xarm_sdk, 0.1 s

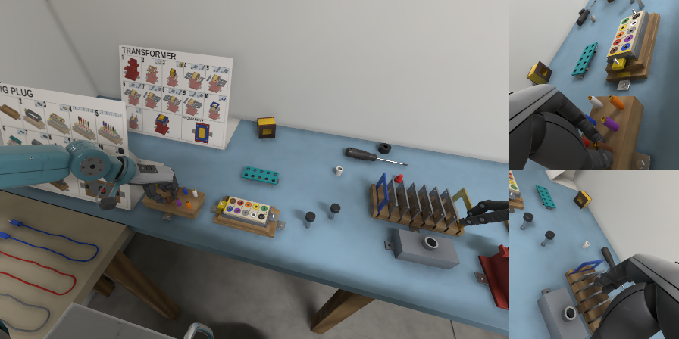R 384 -335 194, 0 -1 -100, 87 50 0, 96, tips 15 -12 123, 21 106 124, 4 106 125. L 414 344 52, 0 0 -100, -76 65 0, 0, tips 16 -35 124, 16 -57 125, 6 -44 72. Base. Head 15 48. Camera 121 21 576, 65 17 -74, 26 -97 0
right.set_servo_cartesian([384.1, -334.5, 193.7, 180.0, 0.4, 120.0])
right.set_gripper_position(850)
right.move_thumb(15.0, -12.0, 123.1)
right.move_index(21.2, 105.6, 124.3)
right.move_middle(4.1, 106.3, 125.3)
left.set_servo_cartesian([414.0, 344.5, 52.0, 179.8, -0.2, -130.4])
left.set_gripper_position(4)
left.move_thumb(15.5, -35.1, 124.4)
left.move_index(16.3, -57.2, 125.2)
left.move_middle(6.3, -43.9, 72.0)
base.move(0.0, 0.0, 0.0)
head.move(15.1, 48.0)

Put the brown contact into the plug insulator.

right.set_servo_cartesian([384.0, -334.6, 193.8, 180.0, 0.4, 120.0])
left.set_servo_cartesian([414.0, 344.5, 60.9, 179.8, -0.2, -130.4])
left.set_gripper_position(5)
left.move_thumb(15.3, -42.7, 122.6)
left.move_index(17.0, -49.2, 123.8)
left.move_middle(6.3, -43.9, 69.0)
base.move(0.1, -0.2, 0.0)
